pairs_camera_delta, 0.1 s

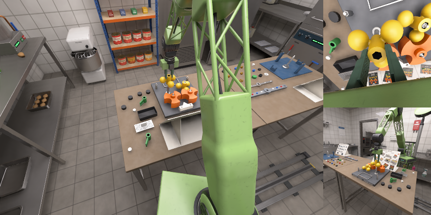R 51 -214 945, 0 64 77, 95 -24 20, 33. Base. Camera 772, 0 -64 -77

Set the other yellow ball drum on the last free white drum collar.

position x=-1 y=+8 z=+9 grip=-31 | base forward=+0 left=+0 turn_left=+0.0
